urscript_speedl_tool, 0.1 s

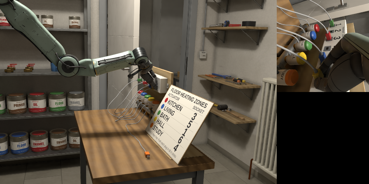R 95 282 1494, 58 78 24, -26 -10 96, 5, tips 19 38 148, 22 69 150, 8 55 74, -14 52 66. Base. Camera 504, 1 21 98, 100 -3 0

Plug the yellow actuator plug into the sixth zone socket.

speedl(in_tool([-0.011, -0.006, 0.008, 0.00, 0.00, 0.00]), a=5)
rq_move(255)
set_thumb([-0.009, -0.080, 0.020])
set_index([0.000, 0.080, 0.030])
set_middle([0.000, 0.001, -0.017])
set_ring([0.000, 0.000, 0.000])
set_base([0.000, 0.000, 0.00])
